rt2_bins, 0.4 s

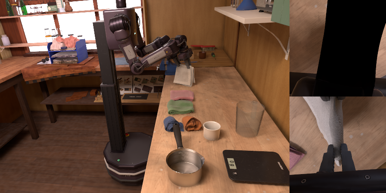R 521 -46 1036, 29 11 -95, 60 75 27, 11. L 449 15 1034, 49 -8 -87, -61 -75 -27, 8. Base. Camera 406 -1594 1514, -13 90 -42, 99 11 -7

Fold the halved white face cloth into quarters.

0 130 112 130 146 130 87 241 141 123 130 145 130 87 243 128 128 128
